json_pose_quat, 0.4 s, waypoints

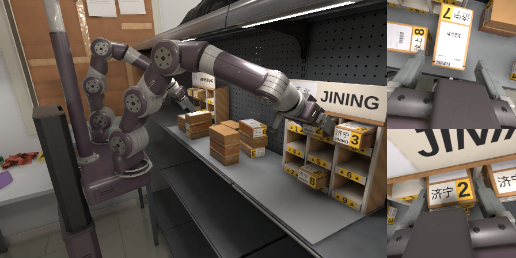R 479 -606 212, 79 -15 -59, -18 -98 0, 81. L 463 51 170, 55 -8 -83, -14 -99 0, 91. Base. Camera -146 -903 423, 53 79 -31, 82 -57 -6
{"right": {"position": [0.479, -0.606, 0.212], "rotation": [0.041, 0.888, -0.083, 0.450], "gripper": 0.081}, "left": {"position": [0.463, 0.051, 0.170], "rotation": [0.021, 0.954, -0.069, 0.291], "gripper": 0.091}, "base": [0.000, 0.000, 0.000]}

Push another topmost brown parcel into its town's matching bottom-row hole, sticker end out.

{"left": {"position": [0.470, 0.049, 0.158], "rotation": [0.018, 0.953, -0.070, 0.293]}}
